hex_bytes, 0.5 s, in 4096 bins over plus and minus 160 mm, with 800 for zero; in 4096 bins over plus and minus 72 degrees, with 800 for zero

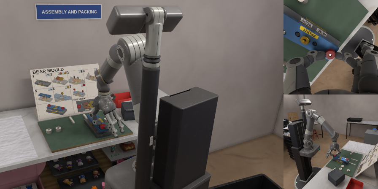R -155 746 1343, 0 100 0, 87 0 -50, 24, tips 0 -26 158, 30 100 175, 0 21 160, -30 101 174. Base. Camera 812, 2 38 92, 100 -6 0

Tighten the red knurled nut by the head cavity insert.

8017F87FF7FF805715CCD80078881E8008267ED8008AE8378008607D5800800800
